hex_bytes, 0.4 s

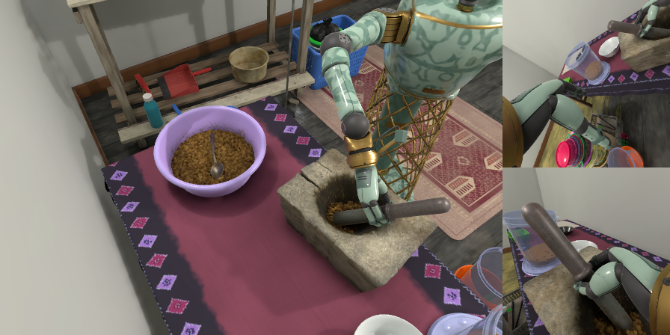R 272 614 345, 59 73 -34, -49 -1 -87, 15, tips 15 26 104, 17 53 104, 5 53 105. L 576 491 466, 0 100 0, 23 0 97, 81, tips 13 10 103, 18 -89 104, 3 -89 105. Camera 770, -2 79 62, 100 3 0

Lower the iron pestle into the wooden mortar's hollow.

8318077DC7F18147F5FE98017F280780080080080080080080B7FC801800800800000800800800800800800800800800
